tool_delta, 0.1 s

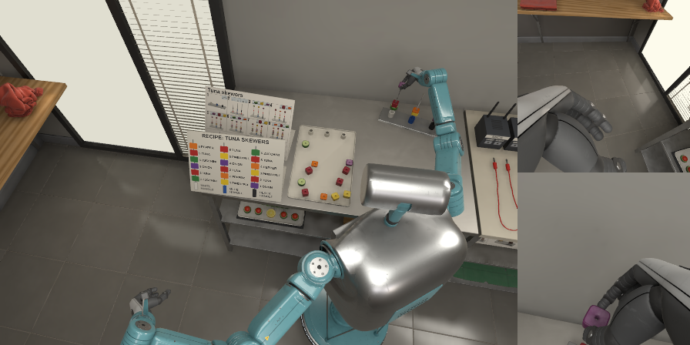R 584 1200 1187, -41 89 20, 44 0 90, 14, tips 15 26 124, 15 68 125, 6 44 66. L -367 1093 257, 41 67 62, 90 -42 -14, 36, tips 15 -21 125, 21 -72 126, 4 -72 125. Base. Camera 1433, -5 85 52, 100 6 0

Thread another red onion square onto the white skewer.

R490500520500500500486t501504499i500496499m500500500 L500500500t500500500i500500500m501500500
